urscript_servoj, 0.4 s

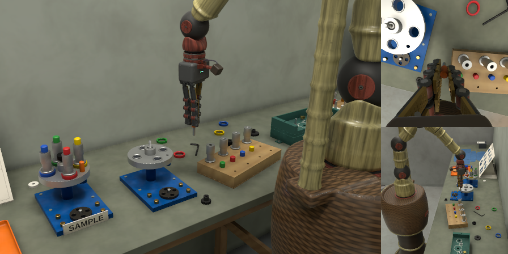R joints -29 3 34 104 -1 39 0, 444 228 202, 0 -1 -100, 49 -87 1, 11. Torso joints 268. Base. Camera -548 717 618, 84 -40 -37, -43 -90 1
servoj([-0.5076, 0.0459, 0.5935, 1.8213, -0.0141, 0.6821, 0.0085])
rq_move(234)
set_torso([0.268])
set_base([0.000, 0.000, 0.0000])

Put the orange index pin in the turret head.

servoj([-0.6583, 0.1350, 0.5860, 1.7324, -0.0039, 0.6835, 0.0326])
rq_move(254)
